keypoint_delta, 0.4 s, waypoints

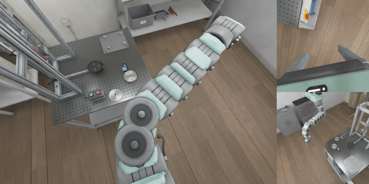R 348 604 385, 0 100 0, 63 0 78, 110. Base. Camera 1668, 0 93 37, 100 0 0

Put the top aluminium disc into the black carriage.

R364525557542500476458500521 B500500500
